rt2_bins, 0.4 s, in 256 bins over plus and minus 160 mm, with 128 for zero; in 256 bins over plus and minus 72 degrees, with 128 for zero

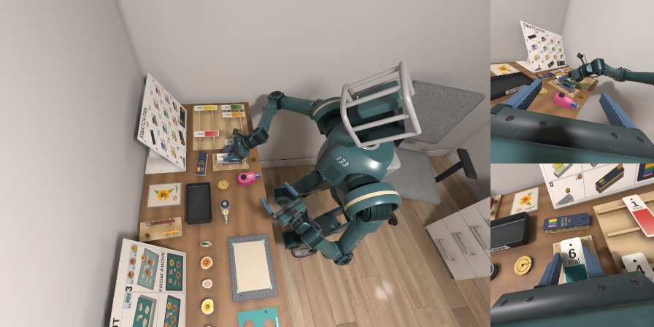R 530 -181 59, 75 1 -67, 0 -100 0, 41. L 361 104 186, 46 -89 -7, -88 -46 9, 110. Base. Camera 585 491 1004, -13 -54 -83, -99 12 7

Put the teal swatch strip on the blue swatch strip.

0 128 128 115 128 128 128 181 128 128 128 128 128 128 0 128 128 128
